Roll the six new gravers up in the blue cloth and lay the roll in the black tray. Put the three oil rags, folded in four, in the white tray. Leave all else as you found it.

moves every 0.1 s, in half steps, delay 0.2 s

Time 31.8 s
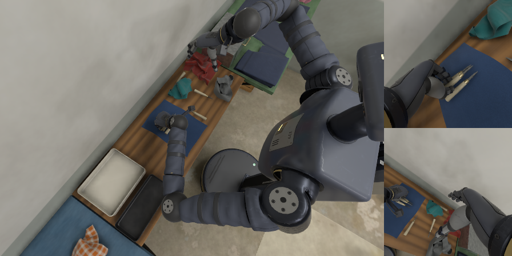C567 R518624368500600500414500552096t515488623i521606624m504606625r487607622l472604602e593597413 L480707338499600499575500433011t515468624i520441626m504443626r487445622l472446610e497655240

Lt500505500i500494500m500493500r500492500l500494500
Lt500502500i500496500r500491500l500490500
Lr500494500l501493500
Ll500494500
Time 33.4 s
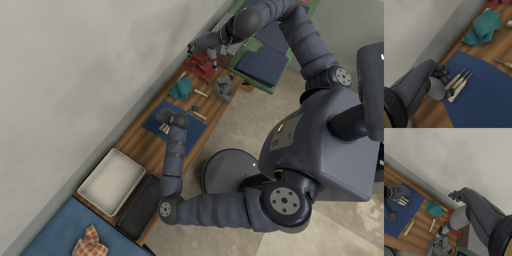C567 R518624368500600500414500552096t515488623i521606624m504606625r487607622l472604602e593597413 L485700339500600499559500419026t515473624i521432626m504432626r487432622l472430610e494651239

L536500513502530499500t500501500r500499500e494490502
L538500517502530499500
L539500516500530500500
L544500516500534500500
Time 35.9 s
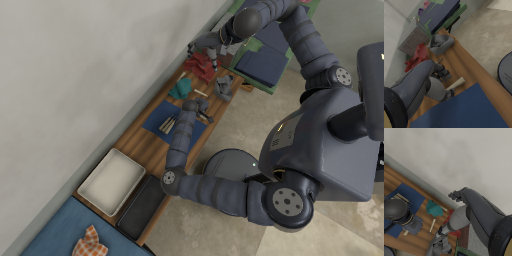C567 R518624368500600500414500552096t515488623i521606624m504606625r487607622l472604602e593597413 L526706355500600499442499418029t514475624i521431626m504432626r487430622l472429610e495649260

L499526498
L500522500
L502512499
L502504499
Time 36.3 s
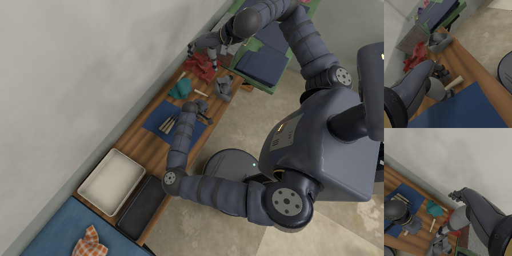C567 R518624368500600500414500552096t515488623i521606624m504606625r487607622l472604602e593597413 L526711355500600499443499418029t514475624i521431626m504432626r487430622l472429610e497651260

hold
hold
Lt501495500i500506500m500506500r500506500l500505500
hold
Lt500495500i500507499m500506499r500506500l500505500
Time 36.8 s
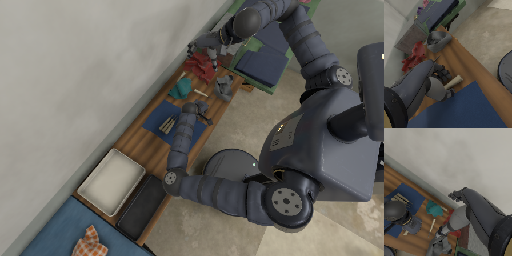C567 R518624368500600500414500552096t515488623i521606624m504606625r487607622l472604602e593597413 L526712355500600500443500418028t514475624i521432626m504432626r487431622l472429610e497652260

Lt500496500i500507499m500506499r500506500l500506500
Lt500496500i500506500m500505500r500506500l500506500
Lt500496500m500504500r500506500l500506500
Lt500495500i500505500m500505500r500506500l500506500
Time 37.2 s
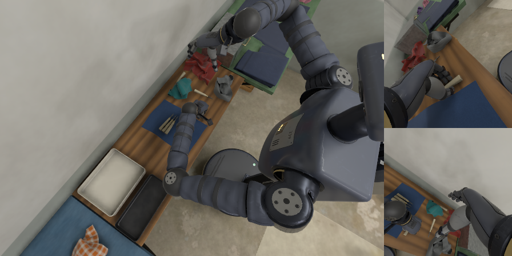C567 R518624368500600500414500552096t515488623i521606624m504606625r487607622l472604602e593597413 L526712355500600499443499418014t515469624i521440625m504440625r487439622l472437610e497652260

Lt500500499i500500499m500505500r500506500l500506500
Lt500497499i500503499m500501500r500505500l501505500
Lt500492498i499504499m500500499
Lt501487497i499506499m500500499
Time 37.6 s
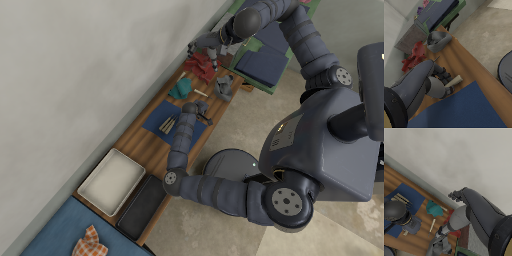C567 R518624368500600500414500552096t515488623i521606624m504606625r487607622l472604602e593597413 L526712355500600499443499418011t515469625i521442626m504444626r487446622l472444610e497652260

Lt501485496i499507498m500502499r501502499
hold
Lt501487496i500508497
Lr500503499
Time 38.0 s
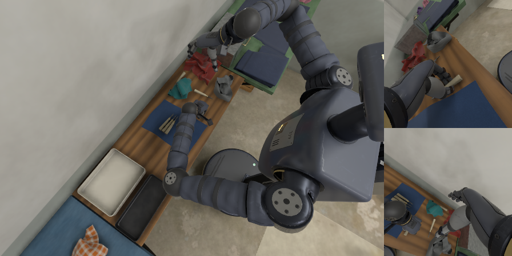C567 R518624368500600500414500552096t515488623i521606624m504606625r487607622l472604602e593597413 L526712355500600499442499418009t515467625i521442626m504443625r487447622l473446610e497652260

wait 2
R504508509500494500500t500503501i500499500m500499500r500498500l500499501 L497488499500496500500
R510516518500488500500t500508502i500496501m500498500r500496500l500497502 L497476499500494500500
R515522524500484500500t500503501i500499501 L496466502500492500500
R516526528500482500500t500511502i500494502m500494500r500496500l500497502 L496462500500490500500
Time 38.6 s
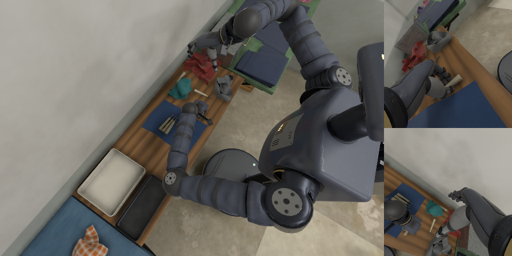C567 R518626369500600500413500549096t515489623i521605625m504606625r487605622l472604603e596598414 L525710354500600499444499417009t516467625i522442626m504443625r487448622l473446610e496651259

R516530532500478500500t500501500i500496501m500497500 L493470499500488500500
R517536534500476500500t500502500i500498500m500500501r500496500l500497501 L493480499500486500500e491486493
R518538536500474500500t500510501i500496500m500498500l500498501 L490488498500484500500
R518540536500472500500t500502500i500503499m500496500r500495500 L488494497500482500500
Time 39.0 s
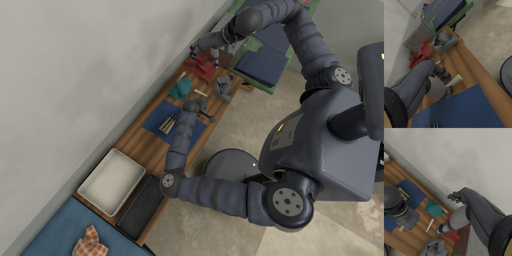C567 R522632376500600500406500535087t515497625i521597627m504601625r488601622l472600605e606605419 L524703354500600499451499413009t516467625i522442626m504443625r487448622l473446610e494647257

R516540532499472503500t500500499i500504498m500496499r500497500l500498501 L481498497500480500500
R515542530499472503500t500497499i500503498m500495500r500496500l500499501 L480498498500478500500
R514542527500470500500t500500499i500499498m500495500r500497500l500499501 L477496497501474502500
R509542520500472500500t500503500m500495500r500496500l501498501 L473496494501470502500
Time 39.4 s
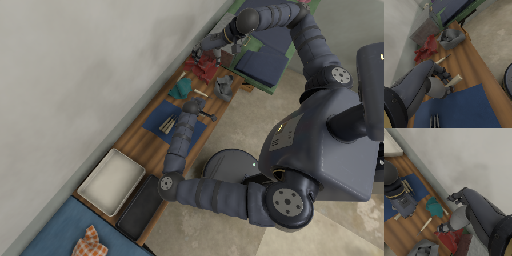C567 R525641383500600500401500514082t515500625i521594627m504598625r488596622l472597606e619612421 L521702354500600499464499407009t516467625i522442626m504443625r487448622l473446610e493647255

R506540515500474500500t500503500i500498498m500495500l501496502 L471498493500470500500t499488496m501503498r501501499
R502538510500474500500t500507500i500504499m500497500r500498500l500496502 L467498494500468500500
R501540506500472500500t500518500i500498501m500494500r500498500l500496502e508508499 L465498495500466500500
R501544506500470500500t500503500i500497500m500496500r500496500l500496501 L465498495500466500500
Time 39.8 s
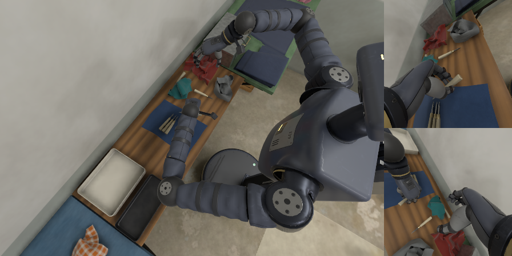C567 R527650388500600500400500492075t515502625i521592626m504592625r488592622l473595607e625616421 L515701353500600499486499401009t515467624i522442626m504444625r487448622l473446610e493648251

R501546506500470500500i500498499l500497501 L465498495500464500500
R501546506500470500500t500495499i500496499m500498500r500496500l500497501 L465498495501464502500
R500548504500468500500m500498500 L463500494501464502500
R500550504500466500500t500502500i500495500m500496500r500497500l500497500 L463500494500464500500
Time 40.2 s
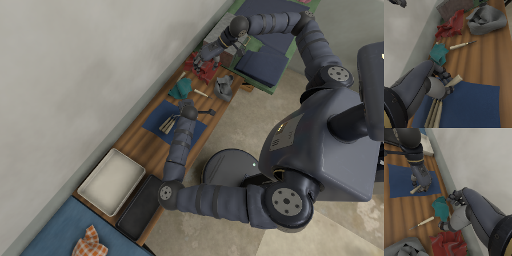C567 R527660389500600500405500470066t515508625i521590625m504588625r488588622l472590609e626619421 L507701352500600500514500401009t515467624i522443626m505444625r488448622l473446610e494650249

R500552504500466500500t500503500i500498500m500499500 L463498494500464500500
R500552504500466500500t500510500i500495500m500497500r500496500l500497500 L465498495500466500500e501502502
R500552504500466500500t500501500i500499500m500499500r500497500l500498500 L465498495500468500500
R500550504500466500500t500508500i500494500m500496500r500496500l500497500 L467500494499468503500
